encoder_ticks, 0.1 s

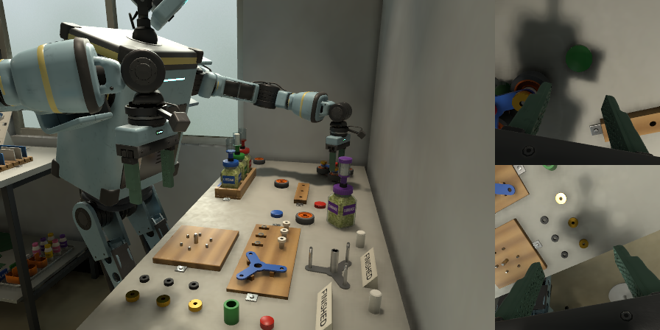R joints 125 77 -100 117 -82 95 -139, 388 -392 263, -1 1 -100, 0 -100 -1, 80. L joints 84 55 -72 65 79 -83 -6, 544 486 88, 0 -1 -100, -25 -97 1, 58. Torso joints 475. Base. Camera 813 -886 494, -41 87 -28, 90 43 0
3470,2923,910,3384,1111,3125,462,80,3003,2670,1225,2788,2951,1104,1983,58,475,0,0,2048

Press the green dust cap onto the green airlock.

3470,2923,910,3384,1111,3125,461,80,3004,2667,1224,2782,2947,1106,1980,58,475,0,0,2048
